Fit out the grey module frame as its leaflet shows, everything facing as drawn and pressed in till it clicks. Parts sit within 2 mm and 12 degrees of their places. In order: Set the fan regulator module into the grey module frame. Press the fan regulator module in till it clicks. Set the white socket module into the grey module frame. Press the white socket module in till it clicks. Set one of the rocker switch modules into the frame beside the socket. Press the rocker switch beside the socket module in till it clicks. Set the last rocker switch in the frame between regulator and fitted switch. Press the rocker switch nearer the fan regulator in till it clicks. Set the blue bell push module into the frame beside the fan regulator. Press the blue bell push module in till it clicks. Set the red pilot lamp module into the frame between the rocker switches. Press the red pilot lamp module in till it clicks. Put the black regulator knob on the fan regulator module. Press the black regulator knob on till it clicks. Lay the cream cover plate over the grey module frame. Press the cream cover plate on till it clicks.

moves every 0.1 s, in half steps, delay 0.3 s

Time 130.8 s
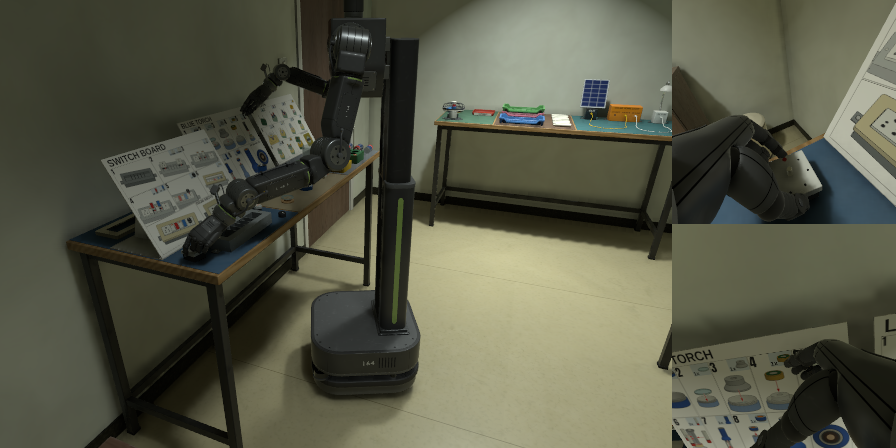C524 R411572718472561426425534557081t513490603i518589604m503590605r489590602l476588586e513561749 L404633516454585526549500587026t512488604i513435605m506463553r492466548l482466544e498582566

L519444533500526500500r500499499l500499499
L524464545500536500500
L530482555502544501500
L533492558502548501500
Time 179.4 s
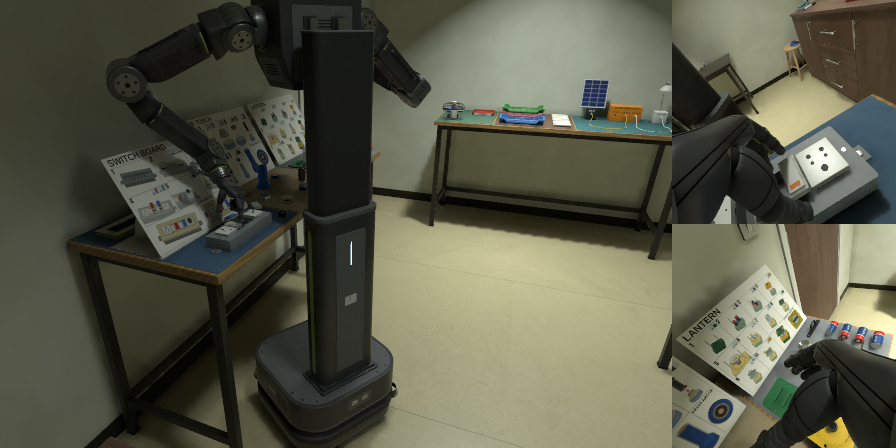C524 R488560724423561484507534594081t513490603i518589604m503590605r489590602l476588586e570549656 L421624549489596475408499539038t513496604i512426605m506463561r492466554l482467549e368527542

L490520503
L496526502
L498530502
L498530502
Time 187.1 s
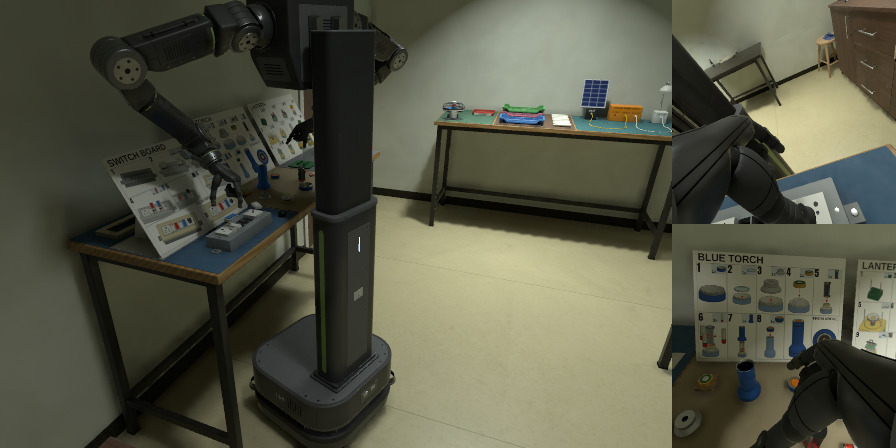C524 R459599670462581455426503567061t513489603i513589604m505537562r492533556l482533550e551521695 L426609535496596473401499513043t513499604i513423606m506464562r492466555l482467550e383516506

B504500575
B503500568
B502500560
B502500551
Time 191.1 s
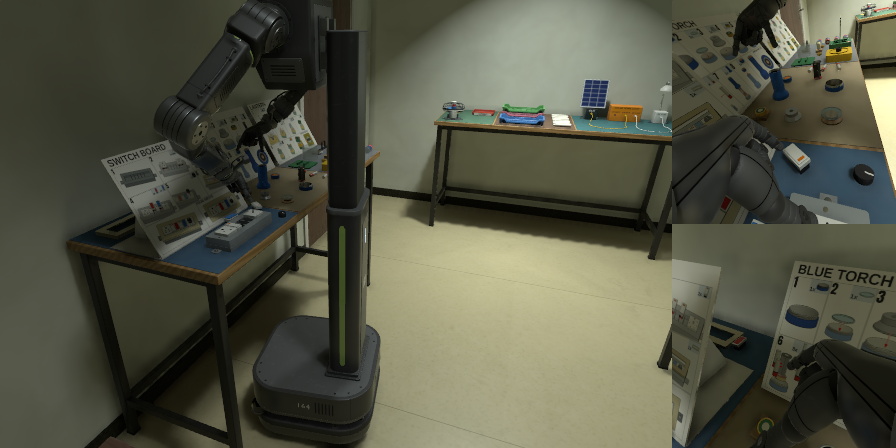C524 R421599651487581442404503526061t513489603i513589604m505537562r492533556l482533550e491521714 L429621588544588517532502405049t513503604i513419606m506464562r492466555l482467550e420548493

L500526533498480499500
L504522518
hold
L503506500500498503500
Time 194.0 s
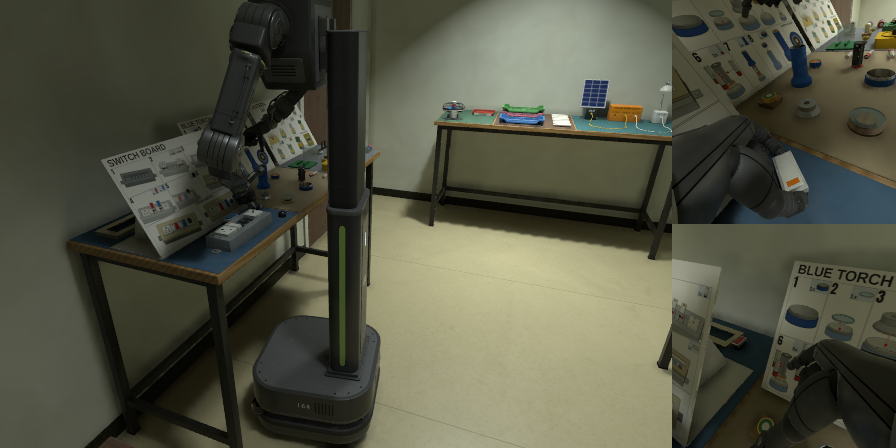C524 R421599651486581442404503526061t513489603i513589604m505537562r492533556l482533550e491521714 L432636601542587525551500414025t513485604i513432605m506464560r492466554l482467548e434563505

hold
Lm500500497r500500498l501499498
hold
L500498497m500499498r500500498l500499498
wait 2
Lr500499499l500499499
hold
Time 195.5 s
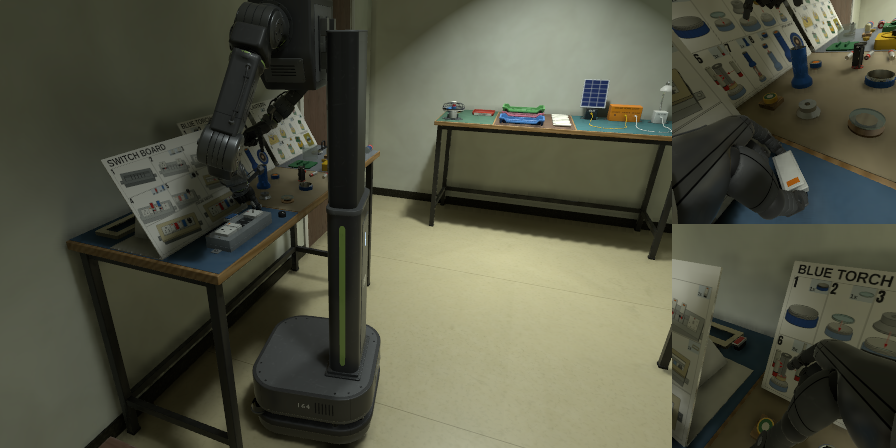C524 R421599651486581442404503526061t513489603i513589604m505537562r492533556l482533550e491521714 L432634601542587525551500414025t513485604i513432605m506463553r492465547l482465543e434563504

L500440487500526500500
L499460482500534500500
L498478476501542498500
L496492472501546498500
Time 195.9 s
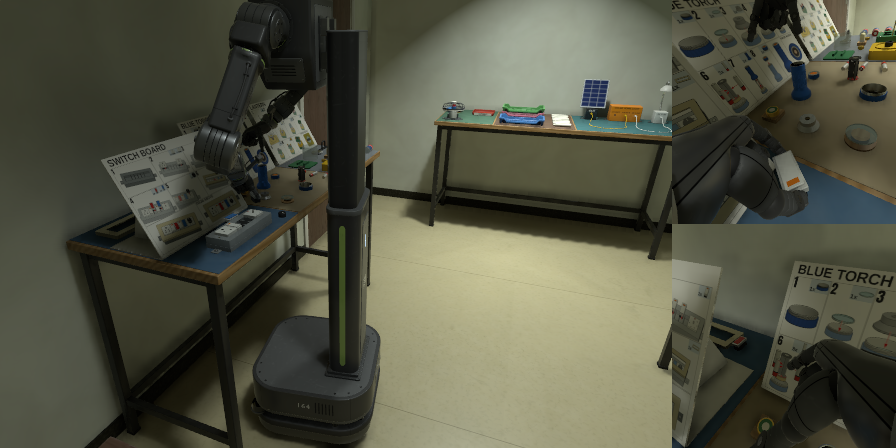C524 R421599651486580442404503526061t513489603i513589604m505537562r492533556l482533550e491521714 L432623601542588523547500412025t513485604i513432605m506463553r491465547l482465543e430559500

L496498472500548497500
L496500472498550499500
L499500472498550499500
L499498472500550500500
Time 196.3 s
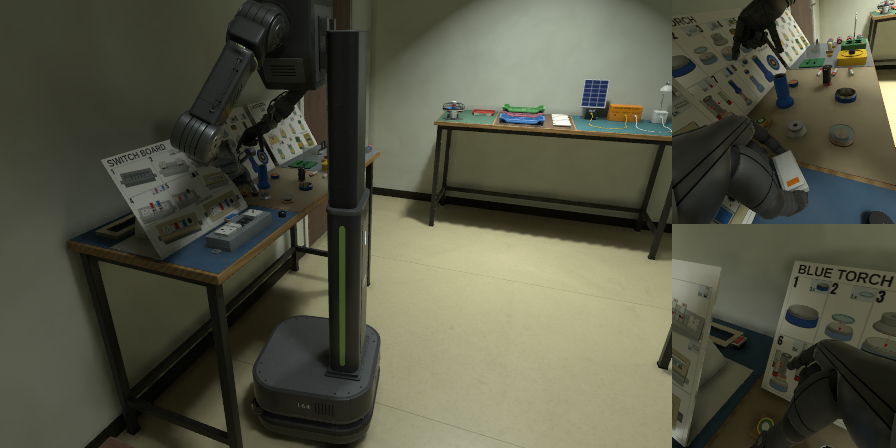C524 R421599651486581442404503526061t513489603i513589604m505537562r492533556l482533550e491521714 L432619597547588512525500403025t513485604i513432605m506463553r491465547l482465543e417552500

L499500472501550498500
L498500473501550498500
L498500473500550500500
L500500474500550500500
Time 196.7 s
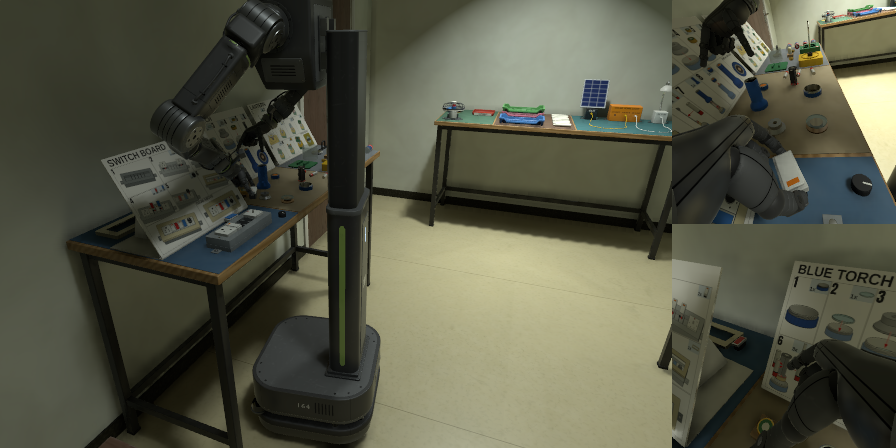C524 R421599651486581442404503526061t513489603i513589604m505537562r492533556l482533550e491521714 L432619591548588498497500400025t513485604i513432605m506463553r491465547l482465543e410548503

L501500473500550500500
L501500473498550499500
L501498473500550500500e474494533
L499500472500550500500
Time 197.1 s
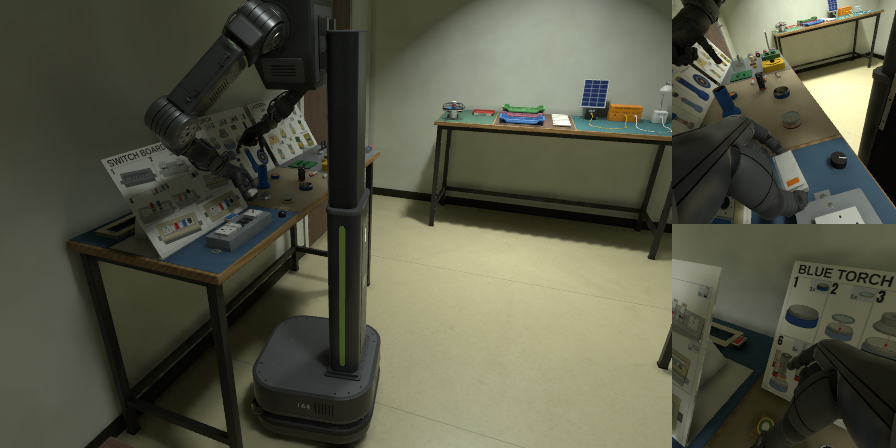C524 R421599651486581442404503526061t513489603i513589604m505537562r492533556l482533550e491521714 L431619587546588485469500405025t513485604i513432605m506463553r491465547l482465543e406547507

L501500473500550500500
L499500472498550499500
L501498473497548500500
L502498471499548502500
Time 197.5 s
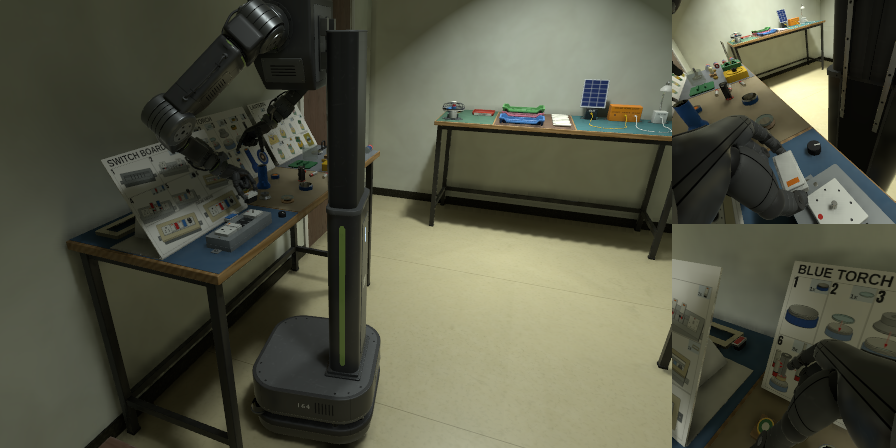C524 R421599651486581442404503526061t513489603i513589604m505537562r492533556l482533550e491521714 L431619583541588474446500416025t513485604i513432605m506463553r491465547l482465543e403547511

L504500472500548500500e479490534
L502500471500550500500e470480542
L502500471500550500500e461470551
L500500470500550500500e462470549
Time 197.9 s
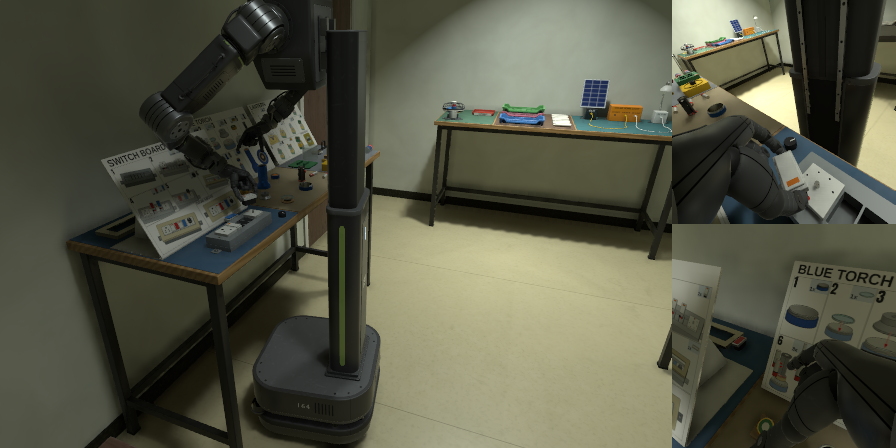C524 R421599651486581442404503526061t513489603i513589604m505537562r492533556l482533550e491521714 L431619577531587462423500437025t513485604i513432605m506463553r491465547l482465543e400546517

L500500470500550500500e465470551
L502500471500548500500e472476549
L503498470499548502500e476478547
L503498470499548502500e478476551
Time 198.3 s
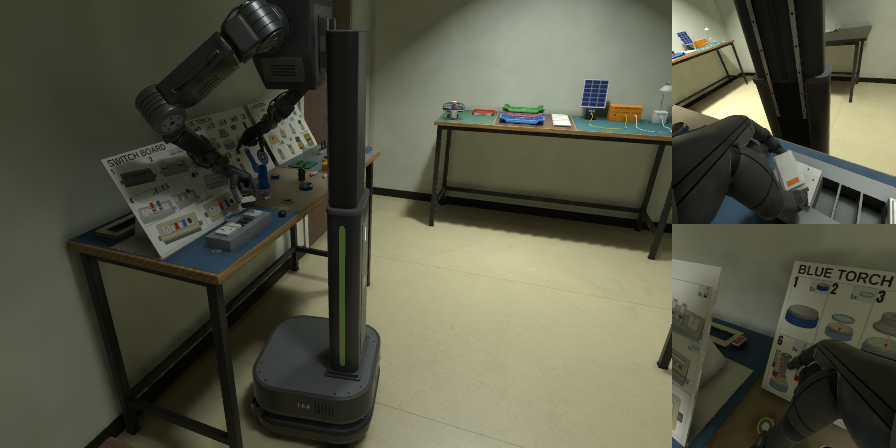C524 R421600651486580442404503526061t513489603i513589604m505537562r492533556l482533550e491521714 L430620572519588456408500461025t513485604i513432605m506463553r491465547l482465543e394541525

L502498468500550500500e483480548
L502500468498550499500e489486544
L503500470498550499500e491488541
L503500470500548500500e488482549
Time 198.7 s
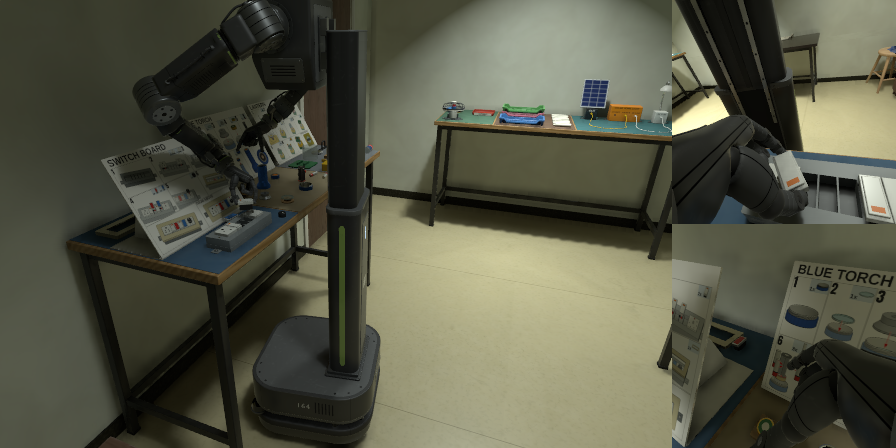C524 R421599651486581442404503526061t513489603i513589604m505537562r492533556l482533550e491521714 L430620567505588452401500488025t513485604i513432605m506463553r491465547l482465543e390537533

L502502471500546500500e490482545
L501504473500542500500
L503508477500534500500
L502510481500526500500
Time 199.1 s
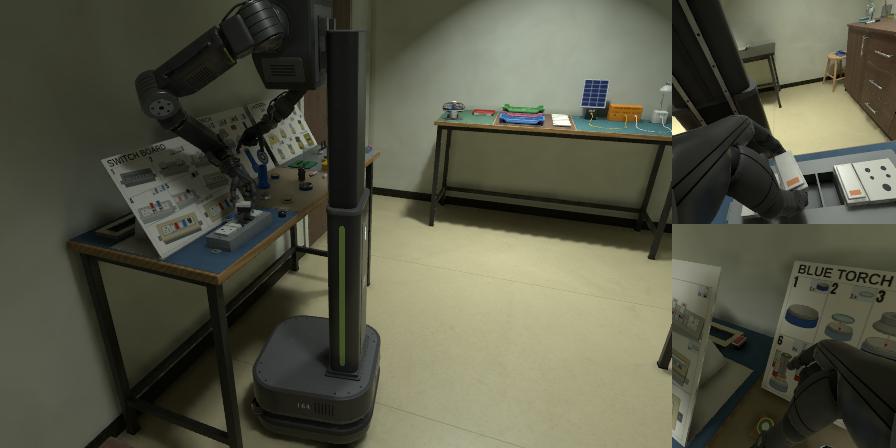C524 R421599651486580442404503526061t513489603i513589604m505537562r492533556l482533550e491521714 L430620562492588452401500517025t513485604i513432605m506463553r491465547l482465543e388535540

L501510488500516500500
L501510493
hold
hold
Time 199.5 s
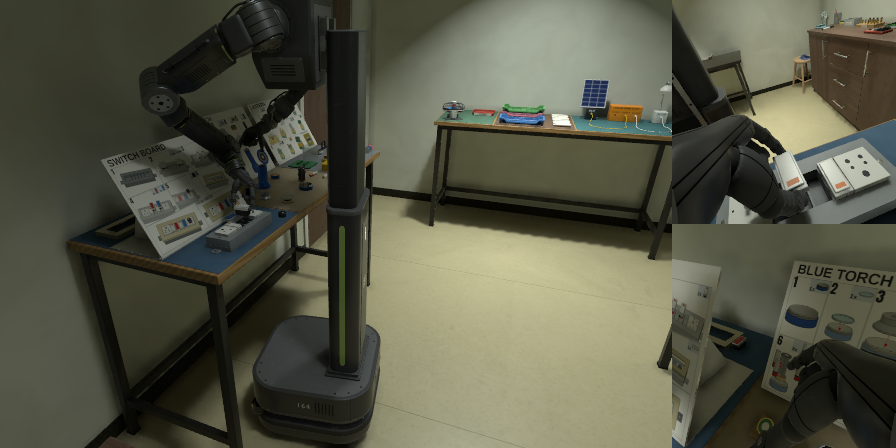C524 R421599651486580442404503526061t513489603i513589604m505537562r492533556l482533550e491521714 L430621559483588455407500536025t513485604i513432605m506463553r491465547l482465543e388535543

hold
hold
L502502497
L501504498
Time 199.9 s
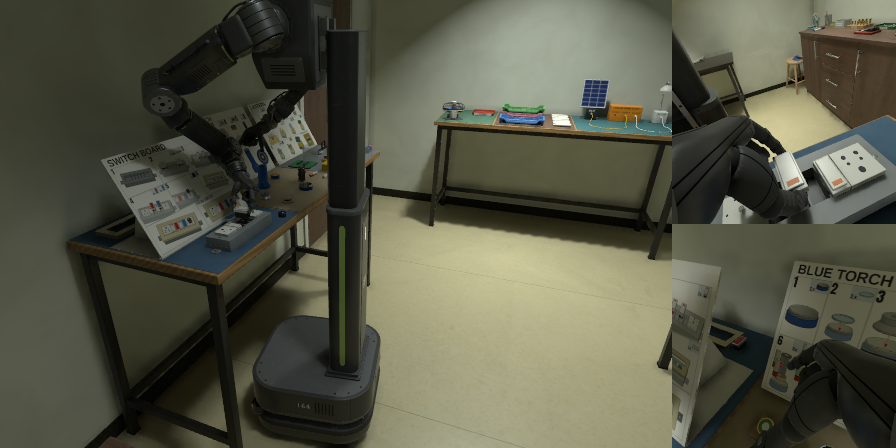C524 R421599651486580442404503526061t513489603i513589604m505537562r492533556l482533550e491521714 L429622559482587455407500538025t513485604i513432605m506463553r491465547l482465543e389535544

L498510499500502500500
L498516499
L498520499
L501520498502500501500
L501518498
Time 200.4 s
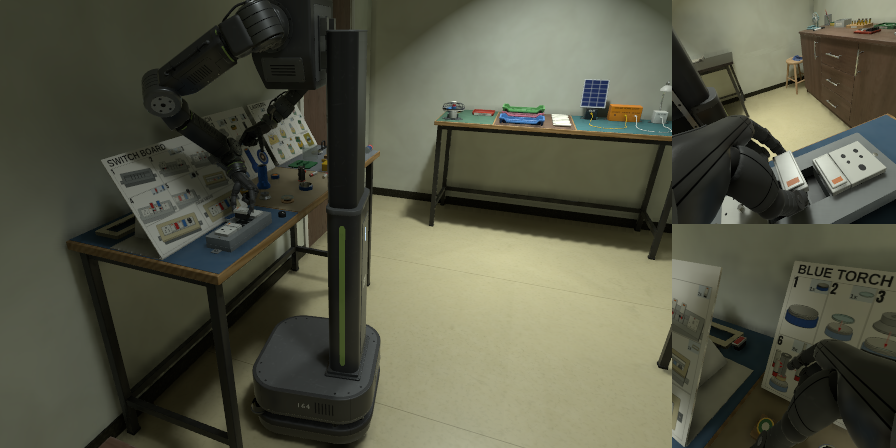C524 R421599651486580442404503526061t513489603i513589604m505537562r492533556l482533550e491521714 L429624559482587455408501538025t513485604i513432605m506463553r491465547l482465543e389536544

L501516498
L501512498
L501508498
hold
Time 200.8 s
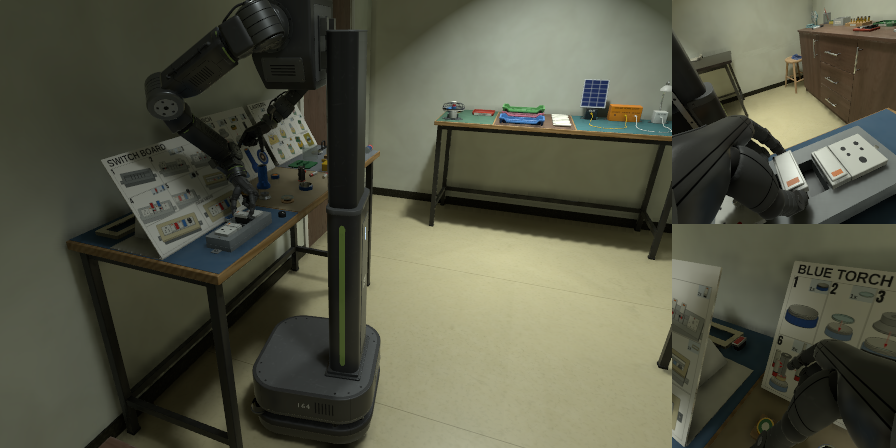C524 R421599651486581442404503526061t513489603i513589604m505537562r492533556l482533550e491521714 L429627559482587455408500538025t513485604i513432605m506463553r491465547l482465543e390538545

hold
hold
L502508497
L502516497
L501524498
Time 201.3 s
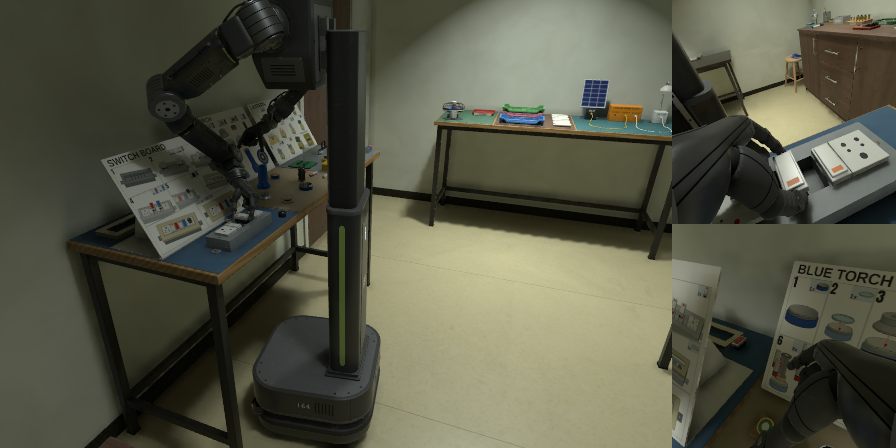C524 R421599651486580442404503526061t513489603i513589604m505537562r492533556l482533550e491521714 L429628559481588455408500538025t513485604i513432605m506463553r491465547l482465543e391539545

L501524498
L501514498
L501506496
L501504496t498479495i500519497r500499500
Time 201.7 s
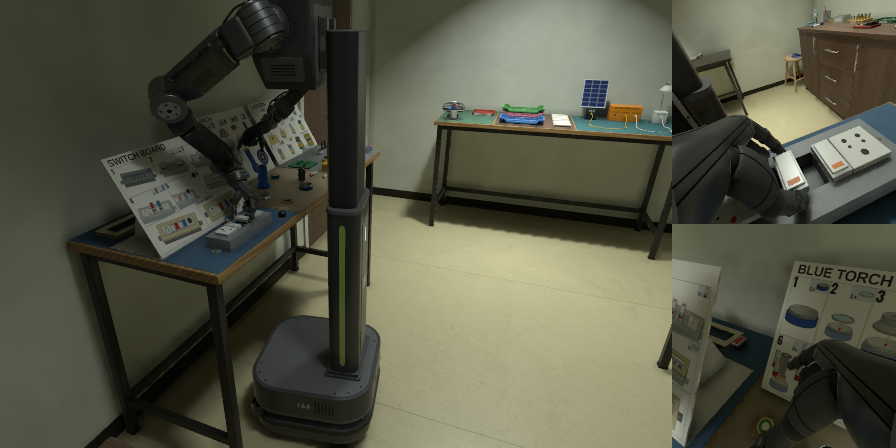C524 R421599651486580442404503526061t513489603i513589604m505537562r492533556l482533550e491521714 L429630559481587455408500538025t515485604i514432605m506463553r491465547l482465543e392541546

hold
hold
hold
L502504497t499490498i500510499
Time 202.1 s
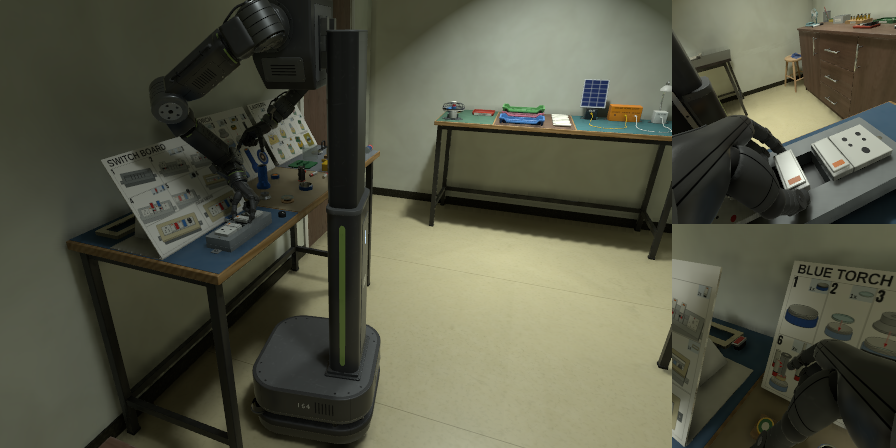C524 R421600651486580442404503526061t513489603i513589604m505537562r492533556l482533550e491521714 L429630559481587455408500539025t515485604i514432605m506463553r491464547l482465543e392541545

L502502497t501500500i501500500
Lt500501500i500499500
Lt500501500i500498500
Lt500501500i500498500
L500500497t500502500i500497500
L500492497t499509500i499492500m500501503r500502502l500502502
L500482497t497510500i498492500m500500505r500501502l501502503
L497470500t498507500i499496500m500500505r500501505l500501504e486478502
L490466503t499501500i500502500m500500505r500501504
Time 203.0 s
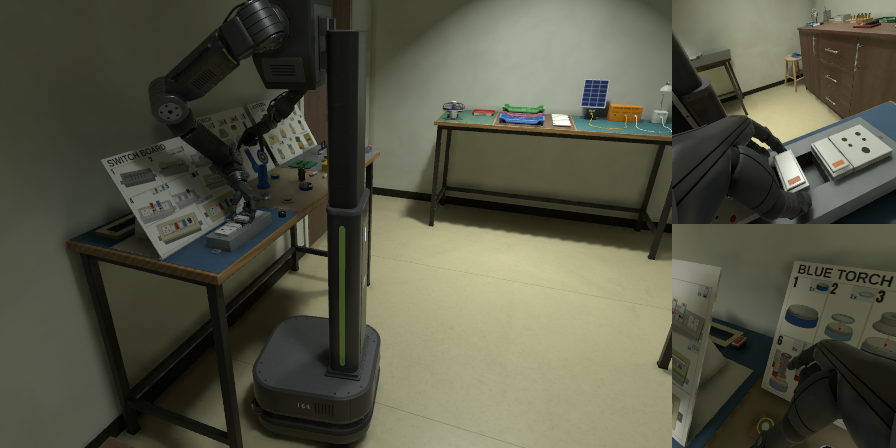C524 R421599651486580442404503526061t513489603i513589604m505537562r492533556l482533550e491521714 L429630559481588455408500538030t515489604i514429605m506463553r491464547l482465543e392541545

L474470510i500503500m500500504l500500502
L461480515m500500503r500500502
L461492515r500500502l500500501
L470504510l500500501
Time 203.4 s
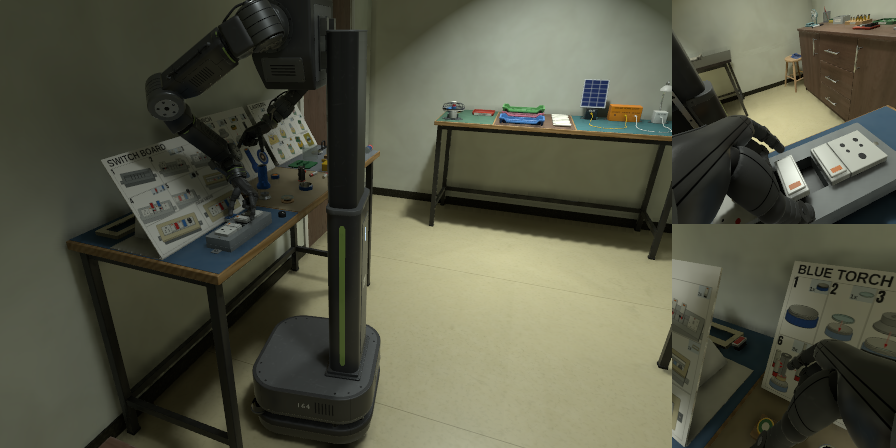C524 R421599651486580442404503526061t513489603i513589604m505537562r492533556l482533550e491521714 L428626559481588456408500539040t513496604i513424605m506463560r491466552l482467547e389537545

L482514507r500500502l500500501
L492520504l501500501
L499526502
L500528500l500500501
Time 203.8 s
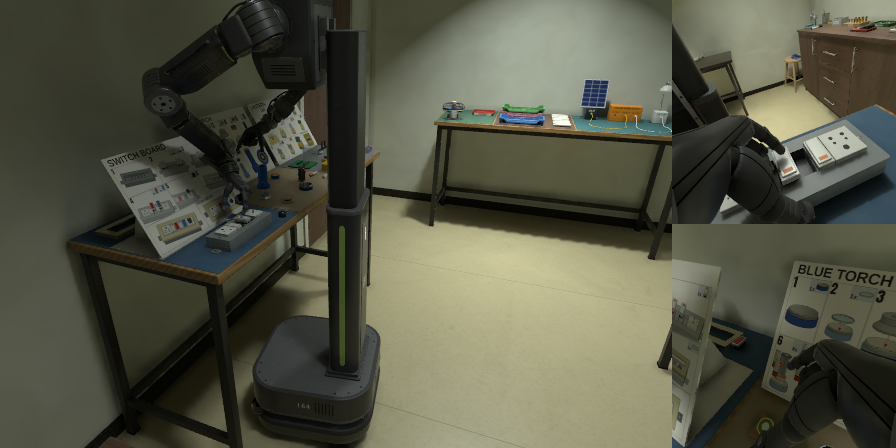C524 R421599651486580442404503526061t513489603i513589604m505537562r492533556l482533550e491521714 L422625562482588455408500538039t513496604i513425605m506463562r492466554l482467548e389536546

L500530500
L498528499i498502500
L498524496i497502501
hold
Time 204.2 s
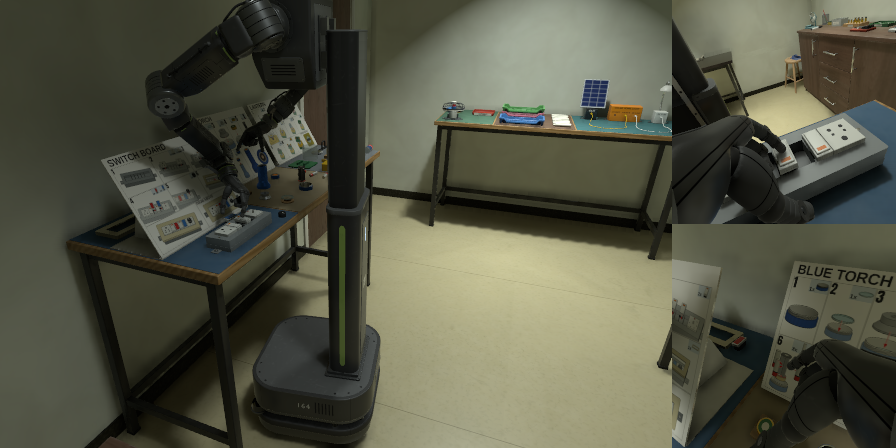C524 R421599651486580442404503526061t513489603i513589604m505537562r492533556l482533550e491521714 L421628563482587455408501538039t513495604i515425605m506463562r492466555l482467549e391538547

Li494504501
Li493505500
Lt499500500i492505500
Li492506500
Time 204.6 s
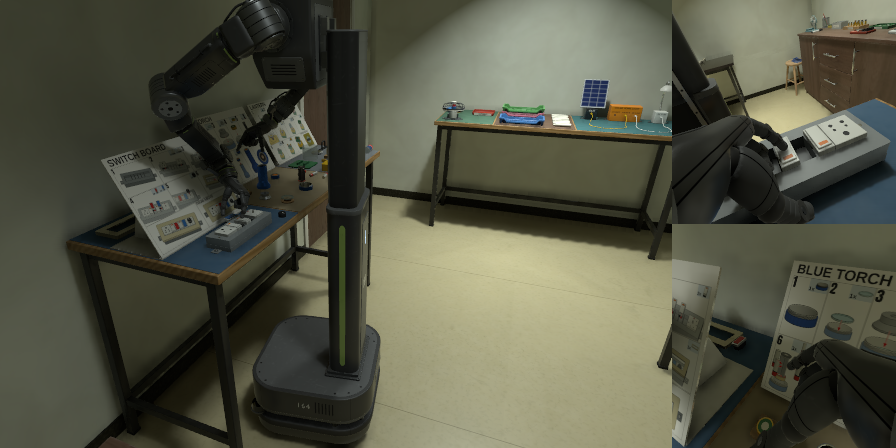C524 R421600651486580442404503526061t513489603i513589604m505537562r492533556l482533550e491521714 L421628564484587454408504538039t513495604i518423605m506463562r492466555l482467550e391539548

L499514492t500506500i491499500
L499502492t500508500i490496500
L501492493t500506500i489496500
L502484494i489495499
L505478496507496508500i491496498e485476491
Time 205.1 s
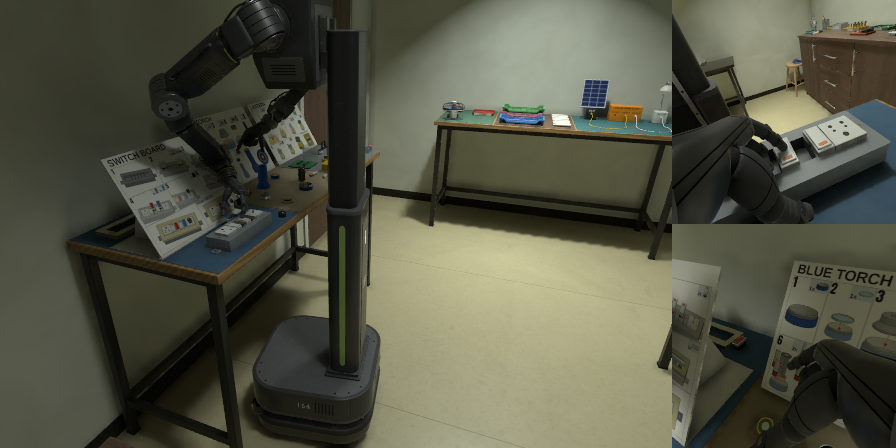C524 R421600651486580442404503526061t513489603i513589604m505537562r492533556l482533550e491521714 L421628564485587453408504538043t513499605i517423606m506463562r492466555l482467550e391539547

L503472500509490507500i498498499
L502472501514482508500i502500500
L503478502519476507500i503501500
L502484501524470508500
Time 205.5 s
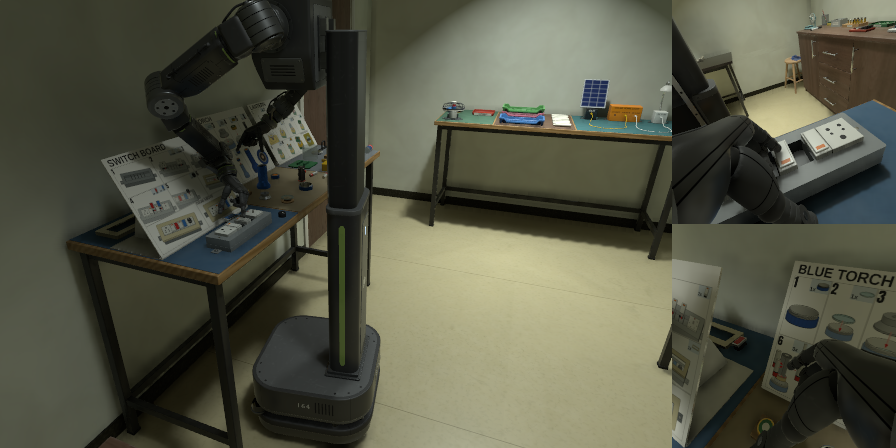C524 R421599651486581442404503526061t513489603i513589604m505537562r492533556l482533550e491521714 L421626563482588456407500538050t513503604i509418605m506463562r492466555l482467550e389535546

L503492502527466508500i502500500
L502496504528464509500e501494420
L505500504528464509500
L505500504530462510500
